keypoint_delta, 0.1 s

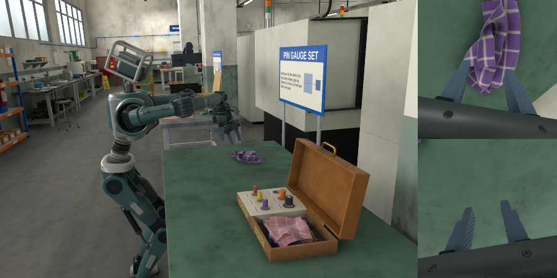R 46 435 1662, 0 100 1, 9 1 -100, 36. L 135 519 1872, 31 95 5, 81 -29 51, 46. Base. Camera 634, -1 26 97, 100 5 0

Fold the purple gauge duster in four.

R497500496501500500500500500 L507511493499499511512499494 B500500500
